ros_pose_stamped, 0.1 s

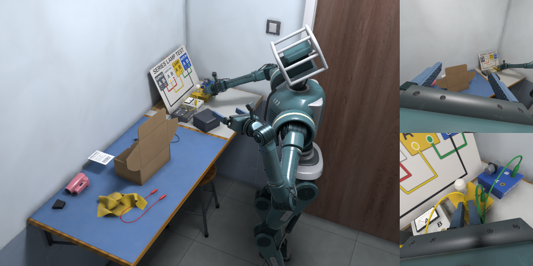R 513 -640 80, 54 -64 -55, -77 -64 0, 12. L 329 337 550, 68 -73 -7, -72 -65 -25, 110. Base. Camera 267 1760 1460, 10 -81 -58, -99 -12 0
right_pose: {position: {x: 0.5129, y: -0.6396, z: 0.0801}, orientation: {x: 0.798, y: -0.371, z: 0.431, w: 0.203}}
right_gripper: {position: 0.0116}
left_pose: {position: {x: 0.3290, y: 0.3373, z: 0.5496}, orientation: {x: 0.628, y: -0.374, z: 0.654, w: 0.192}}
left_gripper: {position: 0.1100}
base: {forward: 0.0000, left: 0.0000, turn_left: 0.000}

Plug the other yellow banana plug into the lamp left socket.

right_pose: {position: {x: 0.5129, y: -0.6396, z: 0.0691}, orientation: {x: 0.798, y: -0.371, z: 0.430, w: 0.202}}
right_gripper: {position: 0.0003}
